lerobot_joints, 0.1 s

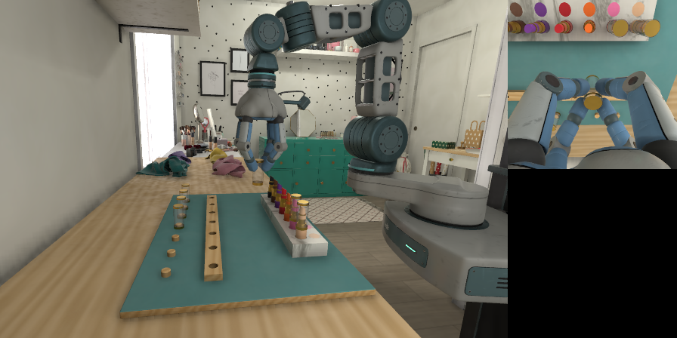R joints 33 -53 -4 113 0 71 -38, 484 11 180, 1 0 -100, 54 84 1, 19, tips 0 -18 157, 19 0 157, 0 20 157, -19 0 157. Torso joints 483. Base. Camera 466 597 282, 5 -98 -20, -100 -5 2
{"j1.pos": 33.0, "j2.pos": -52.7, "j3.pos": -4.2, "j4.pos": 112.8, "j5.pos": 0.1, "j6.pos": 70.7, "j7.pos": -37.5, "grip.pos": 12, "thumb_x.pos": 0.0, "thumb_y.pos": -17.8, "thumb_z.pos": 156.9, "index_x.pos": 18.7, "index_y.pos": 0.0, "index_z.pos": 157.0, "middle_x.pos": 0.0, "middle_y.pos": 19.7, "middle_z.pos": 156.8, "ring_x.pos": -18.6, "ring_y.pos": 0.0, "ring_z.pos": 157.0, "t1.pos": 483.3, "forward.pos": 0.0, "left.pos": 0.0, "turn_left.pos": 0.0}

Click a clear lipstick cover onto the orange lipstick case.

{"j1.pos": 35.5, "j2.pos": -56.5, "j3.pos": -12.9, "j4.pos": 121.7, "j5.pos": -0.5, "j6.pos": 71.2, "j7.pos": -35.7, "grip.pos": 2, "thumb_x.pos": 0.0, "thumb_y.pos": -6.5, "thumb_z.pos": 151.5, "index_x.pos": 1.2, "index_y.pos": 0.0, "index_z.pos": 147.6, "middle_x.pos": 0.0, "middle_y.pos": 3.4, "middle_z.pos": 148.1, "ring_x.pos": -1.1, "ring_y.pos": 0.0, "ring_z.pos": 147.6, "t1.pos": 483.3, "forward.pos": 0.1, "left.pos": 0.0, "turn_left.pos": 0.0}
